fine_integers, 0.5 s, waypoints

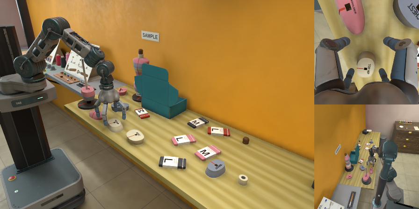R 521 348 45, 0 0 -100, 77 64 0, 123, tips 0 -71 158, 72 0 158, 0 71 157, -72 0 158. Base. Camera 1512 -134 634, -70 56 -44, 63 77 -1
52128,34789,4481,-13326,-28409,-15,12336,0,-7114,15757,7177,0,15763,0,7122,15724,-7162,0,15760,0,0,0

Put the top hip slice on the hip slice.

52128,34789,1881,-13304,-28428,-38,9817,0,-5819,15760,5977,0,15763,0,5822,15724,-5962,0,15760,-12,0,-3
